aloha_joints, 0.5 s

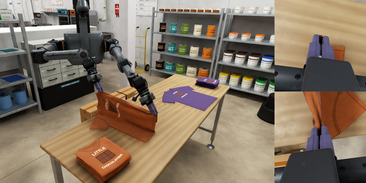R joints 90 16 -87 104 -72 -25 137, 506 70 199, 44 32 -84, 59 -81 0, 7. L joints 68 7 -19 26 9 -63 34, 827 359 155, 49 36 -79, 59 -81 0, 6. Torso joints 410. Base. Camera 1746 -48 730, -87 28 -40, 29 96 2
[1.180, 0.119, -0.340, 0.458, 0.156, -1.100, 0.586, 0.07, 1.563, 0.271, -1.513, 1.811, -1.251, -0.435, 2.393, 0.07, 0.410, 0.000, 0.000, 0.000]

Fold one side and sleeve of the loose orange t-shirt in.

[1.180, 0.118, -0.340, 0.455, 0.156, -1.096, 0.587, 0.08, 1.562, 0.271, -1.513, 1.812, -1.252, -0.438, 2.395, 0.08, 0.410, 0.000, 0.000, 0.000]
